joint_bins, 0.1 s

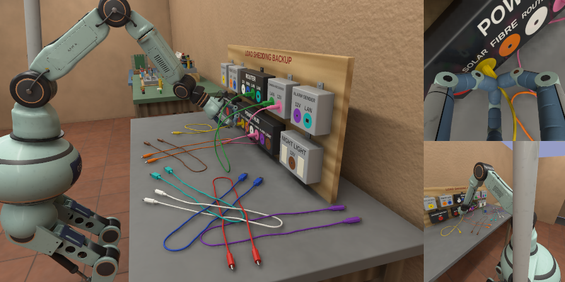R joints -1 36 102 -141 23 -56, 664 -51 71, 75 -23 -61, -66 -33 -68, 2, tips 0 -4 128, 9 7 132, -10 6 132. Torso joints 223. Base. Camera 302 -1107 424, 22 91 -35, 97 -25 -4

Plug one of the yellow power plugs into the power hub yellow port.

128 126 131 125 130 131 0 128 122 130 134 132 131 122 131 130 128 128 128 128
